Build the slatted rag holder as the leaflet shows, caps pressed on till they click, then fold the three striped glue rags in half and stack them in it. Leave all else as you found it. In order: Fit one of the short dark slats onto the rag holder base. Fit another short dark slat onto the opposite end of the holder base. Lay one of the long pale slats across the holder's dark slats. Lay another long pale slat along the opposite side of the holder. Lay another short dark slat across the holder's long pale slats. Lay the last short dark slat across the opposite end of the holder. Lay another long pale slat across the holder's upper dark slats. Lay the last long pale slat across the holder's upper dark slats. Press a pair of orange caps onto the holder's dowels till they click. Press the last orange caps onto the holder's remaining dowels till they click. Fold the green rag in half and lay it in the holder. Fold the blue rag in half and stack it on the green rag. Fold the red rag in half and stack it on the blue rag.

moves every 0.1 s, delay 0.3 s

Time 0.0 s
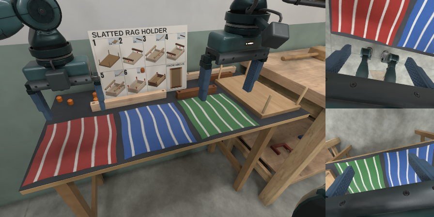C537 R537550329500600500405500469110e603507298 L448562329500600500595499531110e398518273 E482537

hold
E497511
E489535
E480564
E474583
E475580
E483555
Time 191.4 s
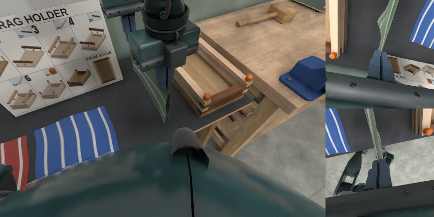C554 R502567313501600500588499547002e575513302 L478567359501600500412501452002e417523315 E507554

hold
hold
hold
hold
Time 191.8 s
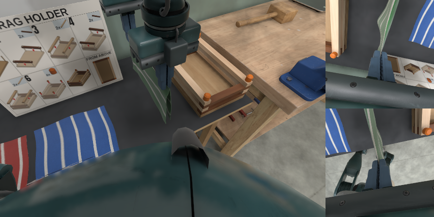C554 R502566313501600500588499547002e575513302 L478566359501600500412501452002e417523315 E507554

hold
hold
hold
B501499500
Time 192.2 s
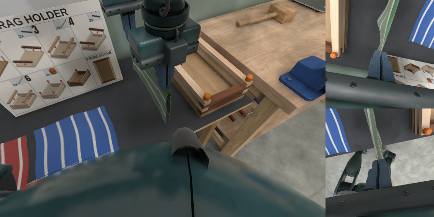C554 R502567313501600500588499547002e575513302 L478566359501600500412501452002e417523315 E507554

B506495500
B514489500
B522482500
B529476500
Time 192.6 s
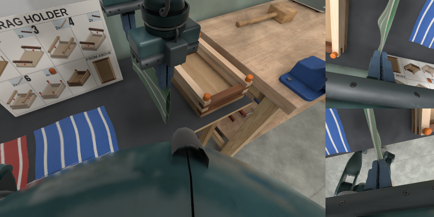C554 R502567313501600500588499547002e575513302 L478566359501600500412501452002e417523315 E507554

B535471500
B539468500
B540467500
B540468500
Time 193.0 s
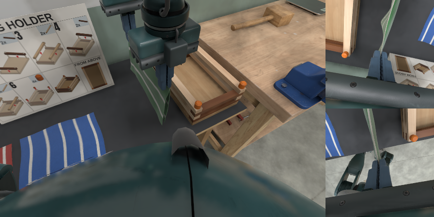C554 R502567313501600500588499547002e573513301 L478566359501600500412501452002e415523314 E507554

B537470499
B533473499
B528477500
B521483500
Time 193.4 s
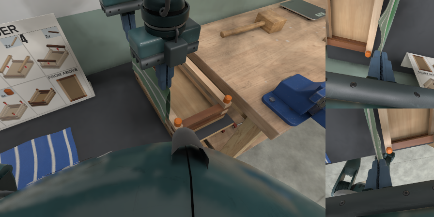C554 R502567313501600500588499547002e573513300 L478567359501600500412501452002e415523313 E507554

B513490500
hold
hold
hold
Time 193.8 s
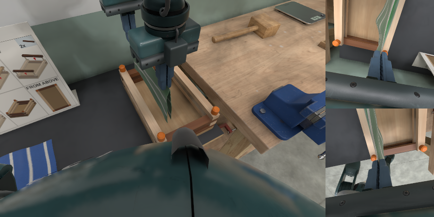C555 R502567313501600500588499547002e574513301 L477567359500600500412500452002e416523314 E507555

hold
hold
hold
hold
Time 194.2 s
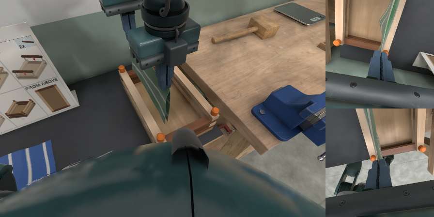C554 R502567313501600500588499547002e575513302 L478566359501600500412501452002e417523315 E507554

hold
hold
hold
hold
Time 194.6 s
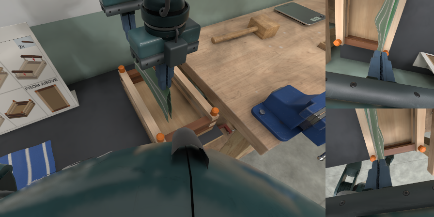C554 R502567313501600500588499547002e575513302 L478566359501600500412501452002e417523315 E507554

hold
hold
hold
hold
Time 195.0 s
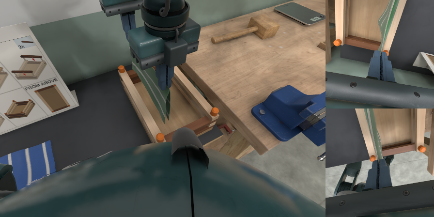C554 R502567313501600500588499547002e575513302 L478566359501600500412501452002e417523315 E507554

hold
hold
hold
hold
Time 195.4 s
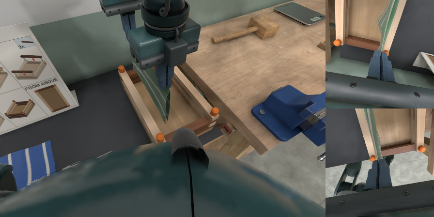C554 R502567313501600500588499547002e575513302 L478566359501600500412501452002e417523315 E507554

hold
hold
hold
hold
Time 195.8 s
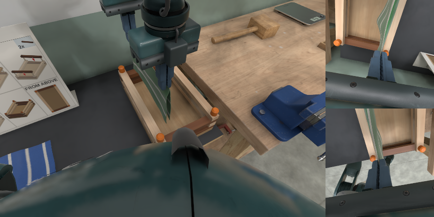C554 R502567313501600500588499547002e575513302 L478566359501600500412501452002e417523315 E507554

hold
hold
hold
hold
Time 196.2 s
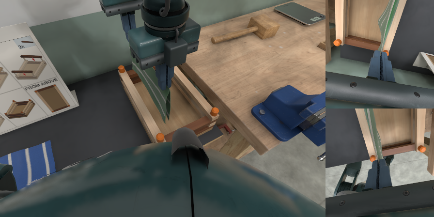C554 R502567313501600500588499547002e575513302 L478566359501600500412501452002e417523315 E507554

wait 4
R500503500 L500503500
R499508500 L499507500
R498515500 L498515500
R498520500 L498520500
R497525500 L497525500
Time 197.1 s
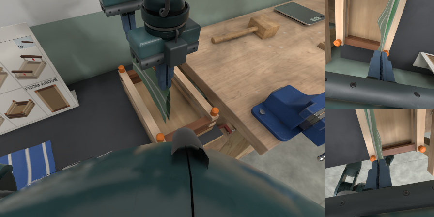C554 R502567313501600500588499547002e575513302 L478567359501600500412501452002e417523315 E507554

R497527500 L497527500
R497528499 L496528500
R497528499 L497528500
R498525500 L498524500
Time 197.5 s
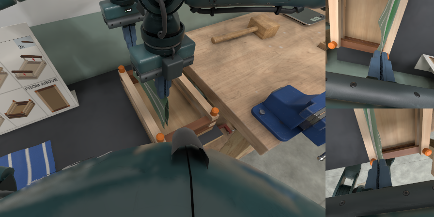C554 R501576313501600500588499547002e574517304 L477575359501600500412501452002e415527315 E507554

R501520501 L500520501e501506501
R504516502 L504516503e503504501
R507514504 L507514503e507505503
R508513505 L508513504
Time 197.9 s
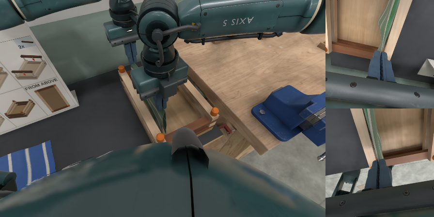C554 R500588313501600500588499547002e573523305 L476587359501600500412501452002e414533315 E507554

R509512505 L509512505
R510512505 L510512506
R511512506 L511512506
R511512506 L511512506
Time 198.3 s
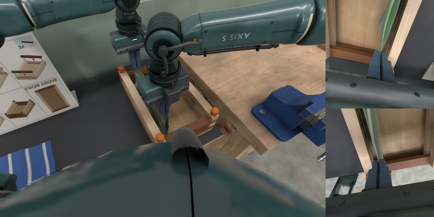C554 R503595314501600500588499547002e575527305 L478594360501600500412501452002e416536316 E507554

R512512506 L511512506
R512512506 L511512506
R511512506 L511512506
R511512506 L511512506
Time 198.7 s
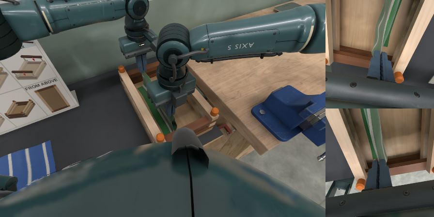C554 R507600317501600500588499547002e578530305 L483599363501600500412501452002e422539318 E507554

R511512506 L511513506
R511512506 L511512507
R511513506 L512512507
R511513506 L511512506
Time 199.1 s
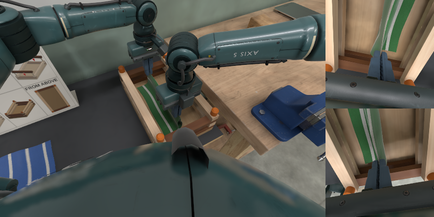C554 R512605319501600500588499547002e582533304 L488605365501600500412501452002e428542320 E507554

R511512506 L511512506501500500500
R511512506 L511512506
R511512506 L511513505
R510511505 L510511505
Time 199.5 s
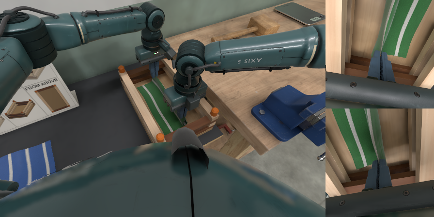C554 R517611322501600500588499547002e585536303 L493611368501600500412501452002e435545320 E507554

R509509505 L508509505
R508508504 L507508504
R507507503 L507507503
R505506503 L506506503
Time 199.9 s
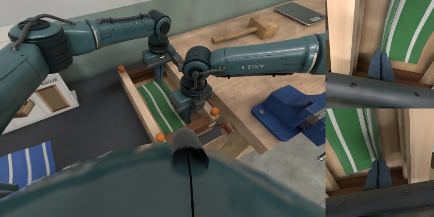C554 R522616324501600500588499547002e588539302 L497616371501600500412501452002e442548321 E507554

R504505503 L505504503
L502502502
hold
hold
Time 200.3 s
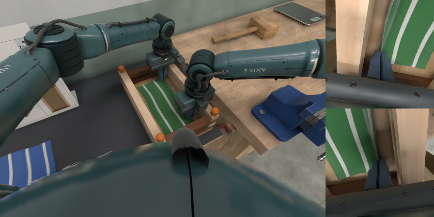C554 R525620326501600500588499548002e590540301 L500619372501600500412501452002e447550320 E507554

hold
L500501500
hold
L499502500
hold
L500501500
hold
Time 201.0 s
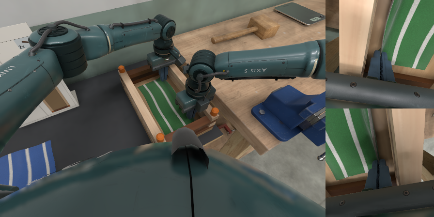C554 R526620327501600500588499547002e590540301 L501620373501600501412501452002e449551320 E507554

hold
R502501500 L502500502
R503501501 L504500502
hold
R499500499500500501510 L500500500500500500510
R498499499500500501508 L498499500500500500508
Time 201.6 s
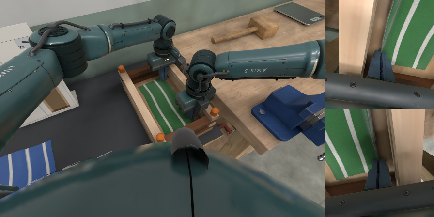C554 R526620327501600500588499547002e591540301 L501620373501600501412501452002e449551320 E507554

R499498500500500500500 L498499500
R499497500 L498497499
R498495499500500500504 L497494498500500500504
R498491498 L498490499e495491502
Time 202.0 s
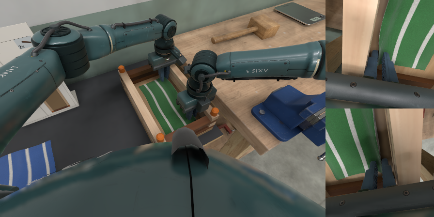C554 R526620326500600500588500547010e591540300 L502620373501600500412501452010e450551320 E507554

R499487499 L499486500499500500500
R499484499 L498483499
R497481498500500500504 L497481498500500500504
R496477497e499485500 L495477498
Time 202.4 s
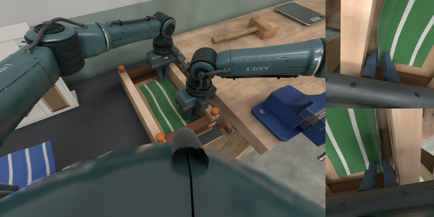C554 R526617326501600500588500548014e591539300 L501617372501600501412501452014e447548320 E507554

R494473497500500500506e499483500 L494473497500500500506
R489471495e496483501 L489471494
R484470491500500500516 L484470492499500500516
R479470488 L479470489
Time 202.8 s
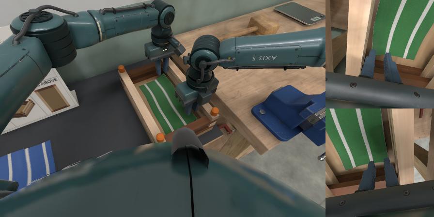C554 R524608325501600500588500547018e591534300 L499608372501600500412501452018e444544321 E507554

R476471487 L477471487
R474477485 L475477485
R474486484 L474486484e468490492
R477493486 L477492486
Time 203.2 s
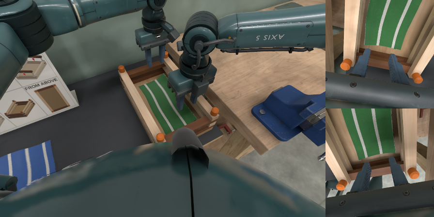C554 R518595322500600500588500547040e588527301 L493595368501600500412501452040e434537321 E507554

R482496488 L482496489
R488498492 L488498492
R493500495 L493500495
R497500498 L497500498
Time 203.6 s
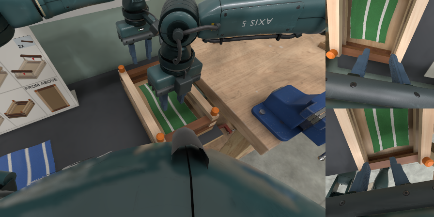C554 R508588316500600501588499547040e579523304 L483587362501600500412501452040e420533318 E507555

hold
hold
hold
hold
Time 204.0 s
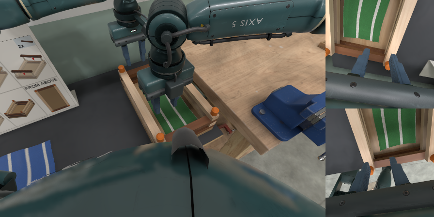C554 R503587313500600501588499547040e576522304 L478587359501600500412500452040e416532316 E507554

B499501500
B497503500
B494507500
B491511500
B488514500
B485517500
